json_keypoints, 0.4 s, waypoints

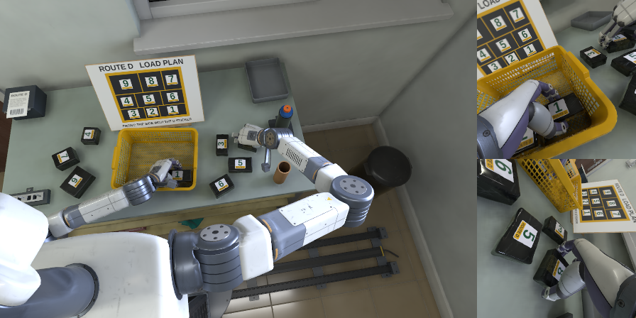R 496 -373 25, 29 -13 -95, 40 92 -1, 81, tips 15 -1 125, 24 96 126, 6 95 125, -10 40 66, -22 39 59. L 399 -81 23, -5 -32 -95, -99 14 1, 47, tips 15 -15 124, 24 -77 125, 6 -77 125, -10 -42 56, -22 -42 51. Base. Camera 46 -255 1052, 35 -6 -93, -15 -99 1
{"right": {"points": [460.7, -356.7, 138.3, 475.8, -419.3, 25.0, 516.2, -326.4, 24.4], "thumb": [15.3, -0.9, 124.6], "index": [23.8, 95.7, 125.6], "middle": [6.1, 95.3, 125.3], "ring": [-9.9, 40.1, 65.9], "little": [-21.5, 39.3, 59.3]}, "left": {"points": [404.8, -42.3, 136.5, 365.5, -76.1, 23.1, 432.4, -85.2, 22.8], "thumb": [15.0, -14.9, 124.5], "index": [23.6, -77.4, 125.3], "middle": [6.2, -77.5, 125.2], "ring": [-10.1, -41.5, 56.2], "little": [-21.7, -41.7, 50.9]}, "base": [0.0, 0.0, 0.000]}

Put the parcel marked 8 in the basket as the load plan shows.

{"right": {"points": [460.6, -356.8, 138.4, 477.1, -416.3, 25.2, 514.8, -329.5, 24.6], "thumb": [15.3, -1.4, 124.7], "index": [23.8, 88.8, 125.5], "middle": [7.1, 92.4, 125.3], "ring": [-9.9, 40.0, 65.9], "little": [-21.2, 39.3, 58.7]}, "left": {"points": [431.5, -44.9, 140.2, 366.0, -72.0, 36.1, 439.8, -86.4, 21.6], "thumb": [15.0, -11.3, 124.5], "index": [23.6, -82.7, 125.3], "middle": [6.3, -82.9, 125.2], "ring": [-10.0, -40.4, 63.8], "little": [-20.8, -39.2, 57.6]}}
